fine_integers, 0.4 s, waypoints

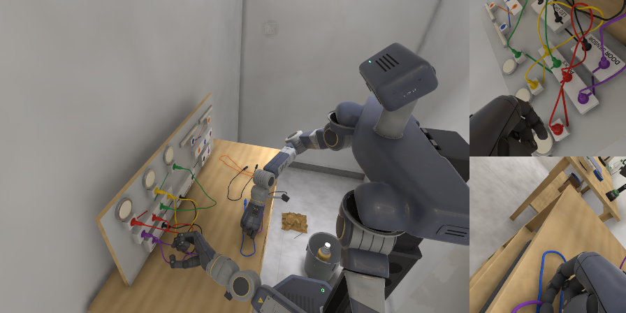R 352 -23 9, 14 -1 -99, 4 100 -1, 0, tips 18 40 108, 20 52 109, 7 45 63, -10 43 56, -22 42 51. L 557 258 235, 96 26 -3, -26 96 1, 11, tips 17 -29 107, 18 -66 108, 6 -43 75, -10 -40 67, -21 -39 60. Base. Camera 302 626 878, 16 -79 -59, -98 -21 2
35228,-2305,900,630,30019,-149,0,1781,3987,10784,1992,5232,10875,665,4500,6262,-1005,4270,5604,-2188,4185,5069,55651,25797,23528,-2106,15937,2116,1094,1728,-2859,10652,1755,-6566,10774,613,-4339,7459,-995,-4030,6654,-2095,-3915,5993,0,0,0

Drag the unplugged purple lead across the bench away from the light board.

35174,-1466,-214,640,29992,-103,0,1912,5126,10031,2099,4150,10127,667,4502,6253,-1011,4229,5614,-2140,4161,5091,55638,25771,23544,-2098,15932,2118,1094,1732,-2846,10656,1693,-6553,10788,609,-4342,7472,-999,-4031,6664,-2142,-3916,6028,7,-4,0
